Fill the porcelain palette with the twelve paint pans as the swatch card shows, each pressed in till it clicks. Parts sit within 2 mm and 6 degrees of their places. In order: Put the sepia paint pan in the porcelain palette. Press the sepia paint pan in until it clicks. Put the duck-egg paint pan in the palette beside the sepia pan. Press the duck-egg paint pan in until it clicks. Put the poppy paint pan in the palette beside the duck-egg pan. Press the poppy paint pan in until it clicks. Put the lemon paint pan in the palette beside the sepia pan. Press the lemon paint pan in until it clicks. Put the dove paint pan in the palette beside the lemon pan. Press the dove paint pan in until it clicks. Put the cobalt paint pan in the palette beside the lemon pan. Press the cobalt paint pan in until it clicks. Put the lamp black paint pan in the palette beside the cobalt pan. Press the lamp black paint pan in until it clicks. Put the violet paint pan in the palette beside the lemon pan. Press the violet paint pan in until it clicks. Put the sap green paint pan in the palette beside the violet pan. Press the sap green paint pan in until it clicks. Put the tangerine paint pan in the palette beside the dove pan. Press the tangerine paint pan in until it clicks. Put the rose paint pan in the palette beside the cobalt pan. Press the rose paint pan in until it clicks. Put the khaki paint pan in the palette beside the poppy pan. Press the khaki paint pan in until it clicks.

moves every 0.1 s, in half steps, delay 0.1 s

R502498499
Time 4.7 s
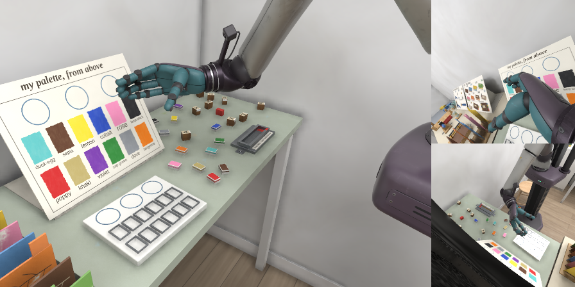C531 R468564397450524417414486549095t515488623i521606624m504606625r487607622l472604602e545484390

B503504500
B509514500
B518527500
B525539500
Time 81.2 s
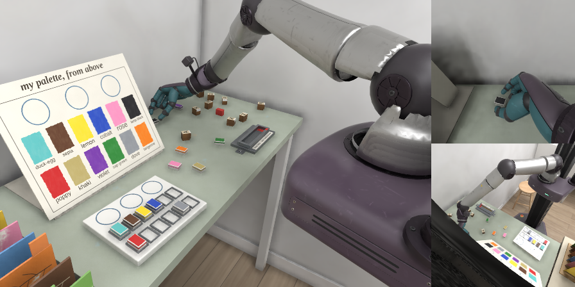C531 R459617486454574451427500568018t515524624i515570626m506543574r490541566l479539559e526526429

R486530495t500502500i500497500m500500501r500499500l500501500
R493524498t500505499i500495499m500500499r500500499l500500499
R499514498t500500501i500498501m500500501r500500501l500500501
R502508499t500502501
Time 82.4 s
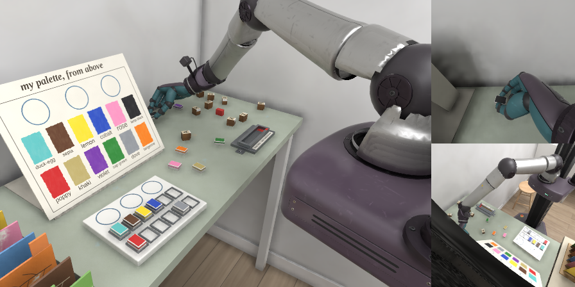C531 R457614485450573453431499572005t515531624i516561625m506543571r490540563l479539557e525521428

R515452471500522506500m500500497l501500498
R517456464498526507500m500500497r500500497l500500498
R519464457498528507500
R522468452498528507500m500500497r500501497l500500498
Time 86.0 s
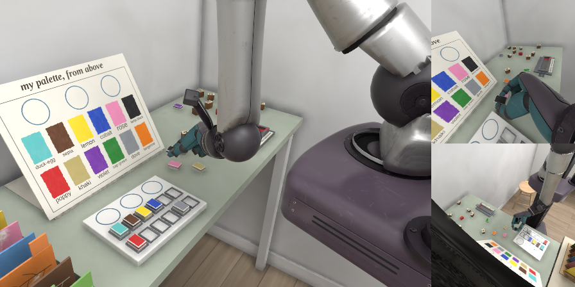C531 R482602406432568526533497594006t516531624i516560625m507545563r490543556l478542551e506484379

R506518446495526495500
R504522447495528495500
R503530451493528496500
R500538456492528494500
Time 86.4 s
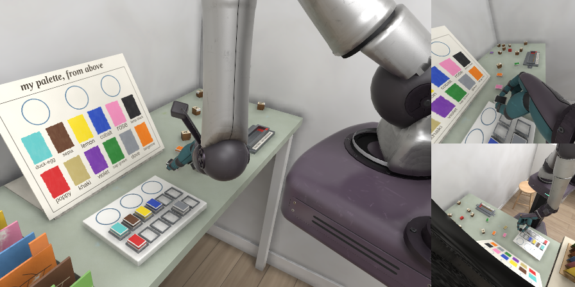C531 R483605399437571533546498589006t516531624i516560625m507545563r490543556l478542551e503486375

R499546467495524495500
R499548480495518495500
R499536490
hold
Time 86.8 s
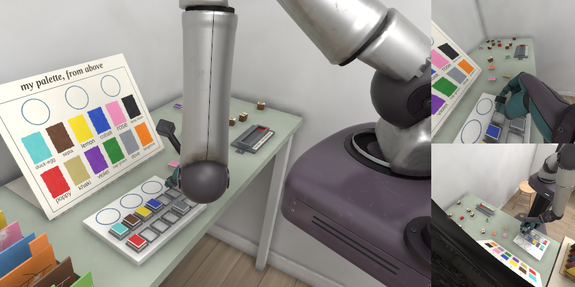C531 R483613393444574539557500582006t516531624i516560625m507545563r490543556l478542551e498492372

R502506499500502500500
R504500499
hold
hold
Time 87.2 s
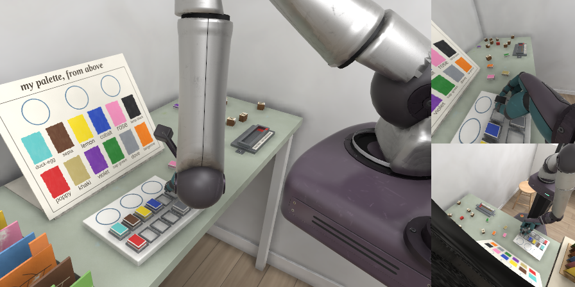C531 R483614393445574539558500581006t516531624i516560625m507545563r490543556l478542551e496495372

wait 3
R502500501
hold
hold
R505502503
R505506505500502500500
R505512505
R503514503
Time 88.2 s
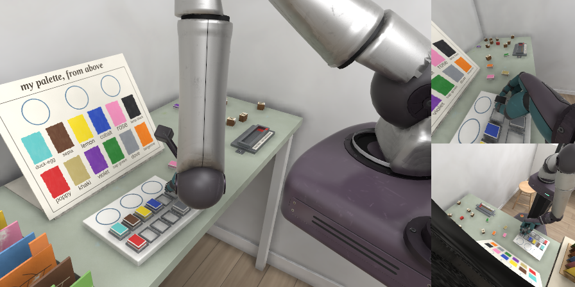C531 R483615394445574539558500581006t516531624i516560625m507545563r490543556l478542551e496496373

R502512501
R502510499t501512496i501489496
Rt500504499i500496499
Rt500499500i500501500
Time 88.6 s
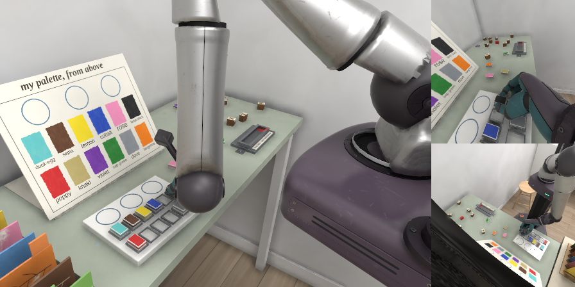C531 R483618394446574540559500581006t516531624i516561625m507545563r490543556l478542551e495498373

Rt500497500i500503500
Rt500495500i500505500
hold
Rt500496500
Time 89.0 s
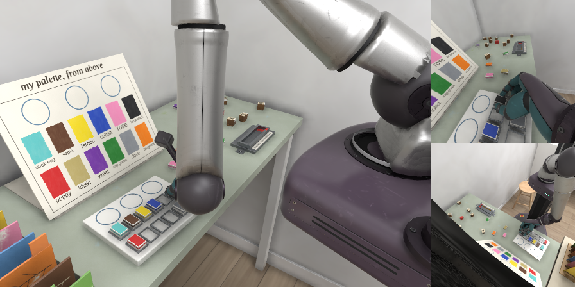C531 R483618394446574540559500581012t517528624i516565625m507545563r490543556l478542551e495498373

Rt499499500i500502500m500499503r500499502l500499501
R504496501t499499500i500502500m500499506r500497503l500499504
R504478501497502503500r500498506l500499503
R502462499493502506500i499501500m500500506r500499504l501499505
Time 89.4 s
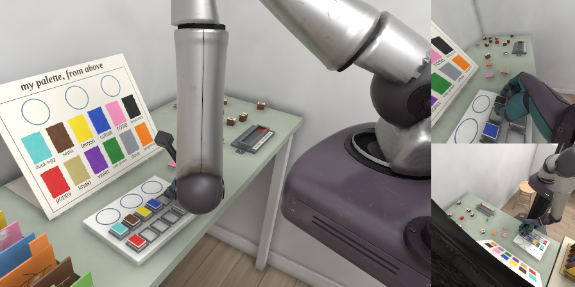C531 R483618394446574540559500581015t516525624i516568625m507543567r490541558l478540553e495497373

R491464484487500512500m500500506l501499504
R481482470481500514500m500500502r500500502l500500503
R482504472485500512500m500500502r500500502l500500502
R491518484491500507500m499500502r500500502
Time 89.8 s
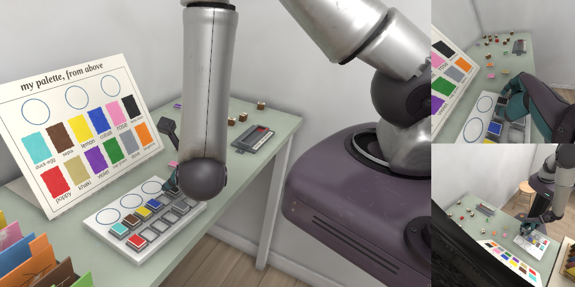C531 R481613391441573534559510580016t516525624i515569625m507543572r490540562l478540558e499491374

R500524494r500500502
R506526498r500500502l501500501
R505530496r500500502
R505534495i498503501
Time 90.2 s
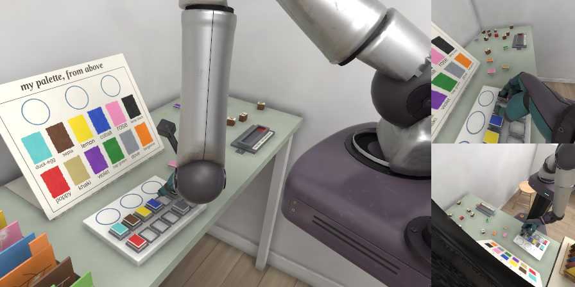C531 R481615390440572534559512580014t516525624i517565624m506543574r490540565l479540559e497494374

R500534494i497506502
R498526494i497508502
R494500493i495510503l500499500
R493476496491498498500i495511503
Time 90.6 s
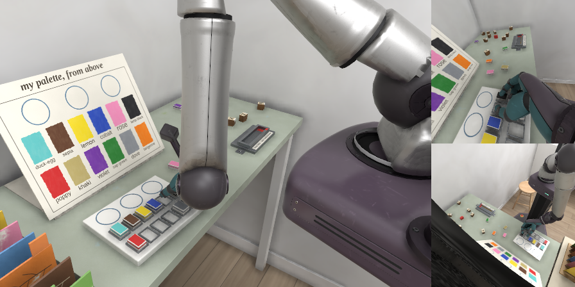C531 R482616390440571535559510580013t516525624i519563624m506543574r490540566l479540559e496495374

R493472498i494511502
Ri495508501
Ri499499499
Ri501495499
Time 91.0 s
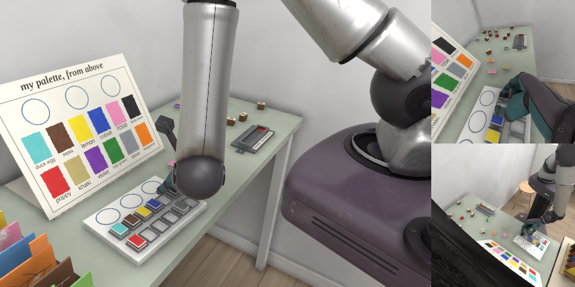C531 R480613390440573532559513580019t516525624i514574626m506543574r490540566l479539560e500490374

hold
hold
R502480508t499499501i501500500
R501460518499500498500
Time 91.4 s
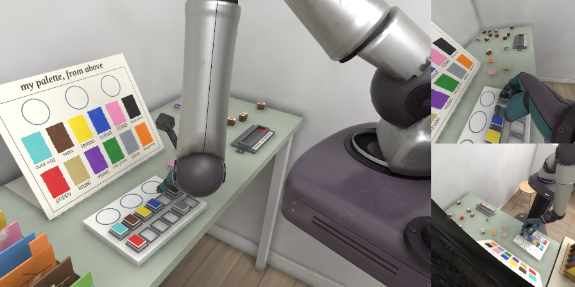C531 R480612390440573532559513580017t515525624i515570626m506543574r490540566l479539560e500489375

R500446546499498496500t500499500
R498444577498498492500
R495452611497496490500i499500500
R493460635497496488500
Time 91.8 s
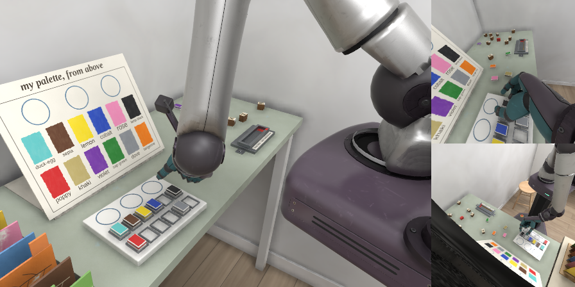C531 R480604398442575531558512580018t515523624i516570626m506543574r490540566l479539560e510479380

R493472649497494488500
R492478653497494490500
R493484655499494490500
R493488655499496490500
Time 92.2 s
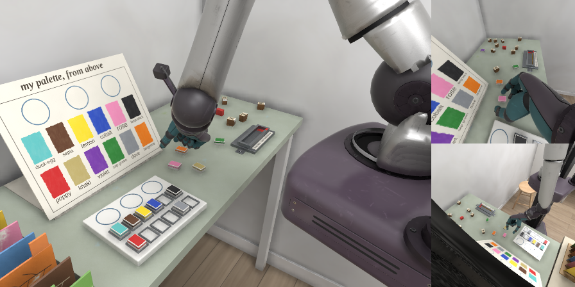C531 R478600420446579528557510582018t515523624i515571626m506543574r490540566l479539560e518475387

R493492655499496490500
R493494655499496490500
R494496651500494492500
R494498645500494492500
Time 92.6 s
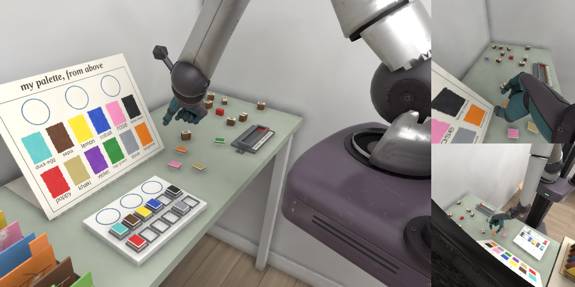C531 R476599449451583526555507583018t515523624i515571626m506543574r490540566l479539560e524477397

R496502636500494494500
R494502630500496494500
R494504622500496494500
R494506614500496494500
